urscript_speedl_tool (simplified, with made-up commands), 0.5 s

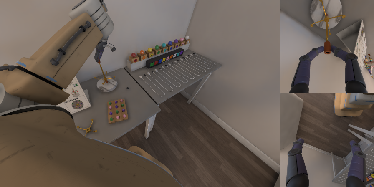R 486 284 -8, 0 100 0, -85 0 53, 126, tips 0 -74 146, 0 74 147. L -285 336 585, -47 88 6, -13 0 -99, 14, tips 0 16 146, 0 -15 146. Base. Head 32 50. Camera 586, 0 77 64, 100 0 0

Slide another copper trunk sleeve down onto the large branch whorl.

right: speedl(in_tool([0.000, 0.000, 0.000, 0.00, 0.00, 0.00]), a=5)
right: rq_move(0)
right: set_thumb([0.000, 0.000, 0.000])
right: set_index([0.000, 0.000, 0.000])
left: speedl(in_tool([0.039, 0.000, 0.075, 0.00, 0.00, 0.00]), a=5)
left: rq_move(255)
left: set_thumb([0.000, 0.000, 0.000])
left: set_index([0.000, 0.000, 0.000])
set_base([0.000, 0.000, 0.000])
set_head([0.00, 0.00])
